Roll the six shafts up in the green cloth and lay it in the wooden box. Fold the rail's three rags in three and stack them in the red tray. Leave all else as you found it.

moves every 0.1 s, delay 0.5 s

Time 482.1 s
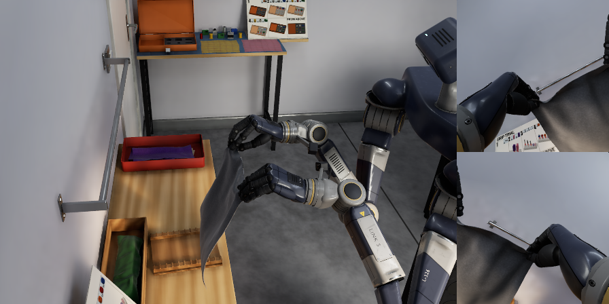C533 R507661511417549473450413494000t514539625i521549625m503548626r487547622l473549609e601723517 L512661464413549508549587506000t515461625i520449626m503453625r488453622l472450610e592699397

B499489505
B498485507
R505498503 B496481509
B496477511
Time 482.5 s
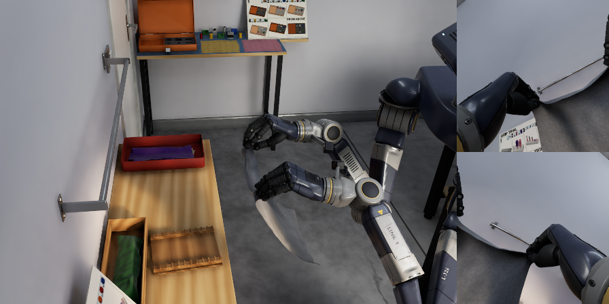C533 R512661512417549473451413494000t514539625i521549625m503548626r487547622l473549609e606723517 L517661465413549508549587506000t515461625i520449626m503453625r488453622l472450610e597699398

B496473512
B496470514
B495467515
B494463517
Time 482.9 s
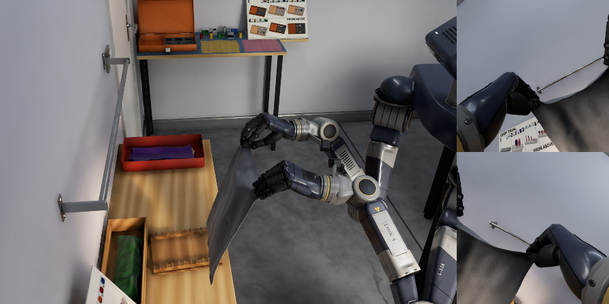C533 R511661515418549472451413493000t514539625i521549625m503548626r487547622l473549609e606723523 L517661468413549506549587507000t515461625i520449626m503453625r488453622l472450610e599699403

B494459519
B494456521
B493452522
B492449523
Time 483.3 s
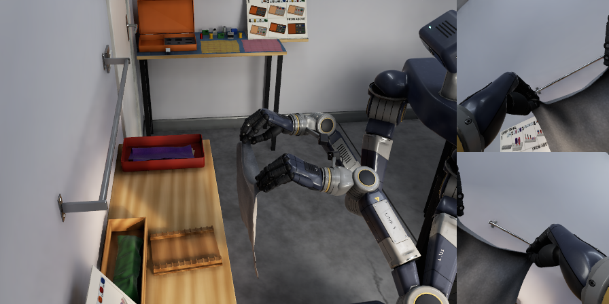C533 R510661523419549468451413491000t514539625i521549625m503548626r487547622l473549609e605723535 L519661476413549502549587509000t515461625i520449626m503453625r488453622l472450610e603699414

B492447524
B493444526
B492441527
B492439528
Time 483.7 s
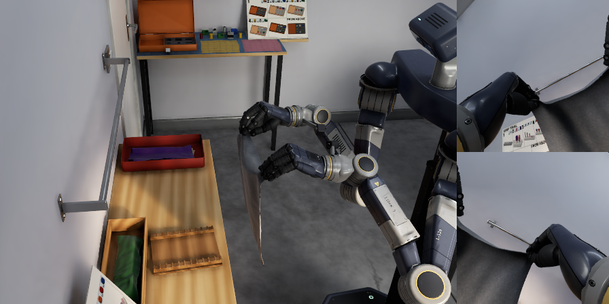C533 R510661533421549463451413488000t514539625i521549625m503548626r487547622l473549609e604723551 L521661487413549497548587512000t515461625i520449626m503453625r488453622l472450610e609699431

B491437529
B491435530
B491433531
L501499502 B491431532
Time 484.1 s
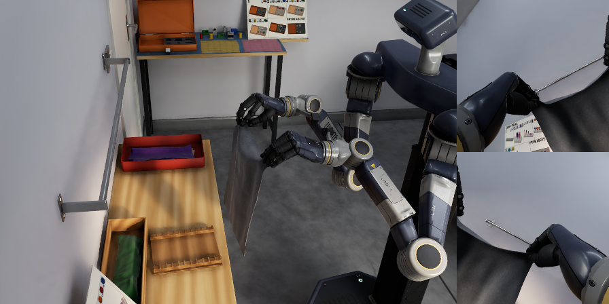C533 R509661547424549457453413484000t514539625i521549625m503548626r487547622l473549609e600723572 L523661502413549490547587516000t515461625i520449626m503453625r488453622l472450610e615699453

B490429533
B490428533
B491428533
B491427534
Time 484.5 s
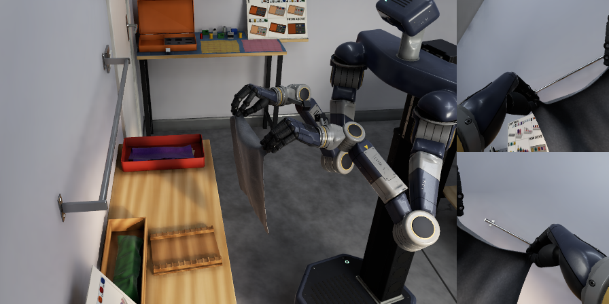C533 R505661563428549451454413480000t514539625i521549625m503548626r487547622l473549609e594723596 L524661519415549482545587520000t515461625i520449626m503453625r488453622l472450610e620699479

B490426534
B490425534
B490425535
B490425535
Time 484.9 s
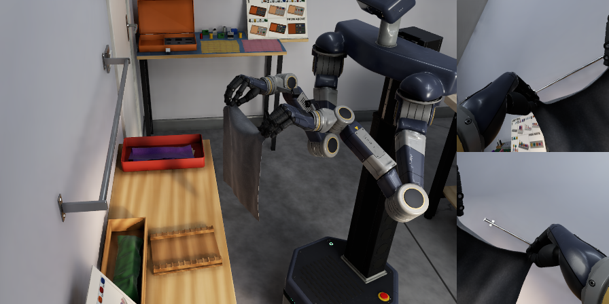C533 R500661580434549444456413475000t514539625i521549625m503548626r487547622l473549609e585723622 L523661539417549474543587524000t515461625i520449626m503453625r488453622l472450610e623699508

B490426534
B490426534
B490426534
B491427533
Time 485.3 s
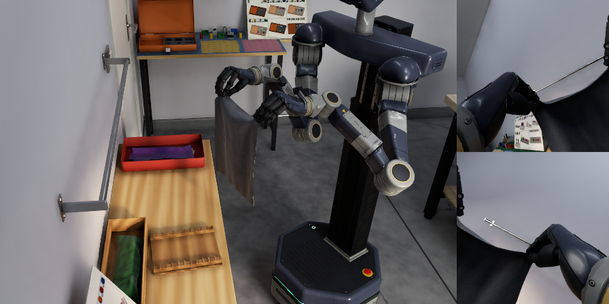C533 R492661597440549437459413471000t514539625i521549625m503548626r487547622l473549609e573723648 L520661558420549465540587529000t515461625i520449626m503453625r488453622l472450610e622699538

B491429533
B491430533
B491432532
B491433530
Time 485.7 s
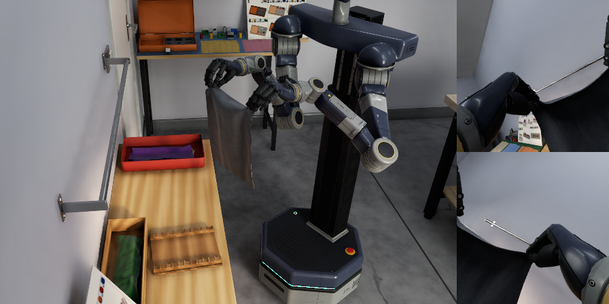C533 R483661613447549431463413467000t514539625i521549625m503548626r487547622l473549609e558723672 L515661577424549457537587533000t515461625i520449626m503453625r488453622l472450610e619699568

B491435530
B491437529
B491440528
B492442527
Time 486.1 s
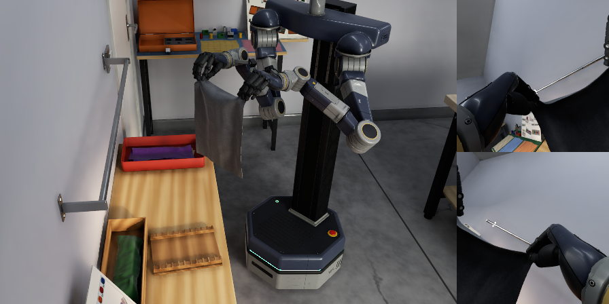C533 R473661627454549426466413463000t514539625i521549625m503548626r487547622l473549609e542723693 L508661595429549449534587537000t515461625i520449626m503453625r488453622l472450610e613699596

B493445526
B493447524
B492450523
B493453521
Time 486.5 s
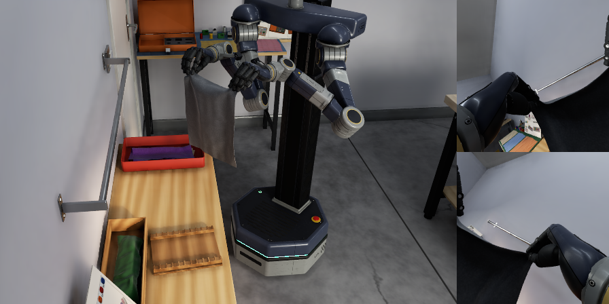C533 R463661639461549422469413460000t514539625i521549625m503548626r487547622l473549609e526723711 L500661610434549443530587539000t515461625i520449626m503453625r488453622l472450610e605699620

B494457520
B494460519
B494464517
B495467515
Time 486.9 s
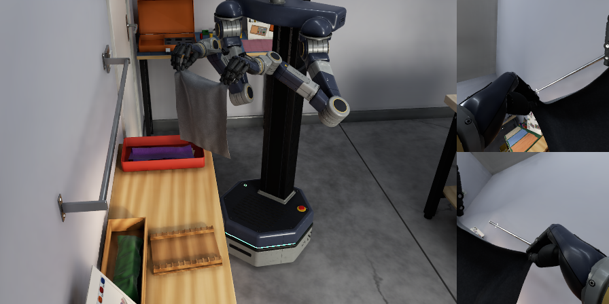C533 R453661648467549420472413458000t514539625i521549625m503548626r487547622l473549609e510723725 L493661622438549438527587542000t515461625i520449626m503453625r488453622l472450610e596699640

B496471513
B496474512
B497478510
B497482508
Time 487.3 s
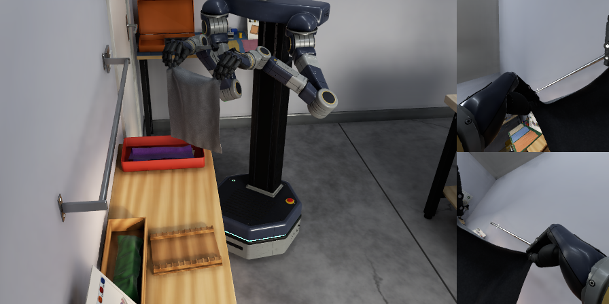C533 R446661655472549418475413457000t514539625i521549625m503548626r487547622l473549609e498723734 L487661631442549435525587543000t515461625i520449626m503453625r488453622l472450610e589699655

B498486507
B498490505
B499494503
hold
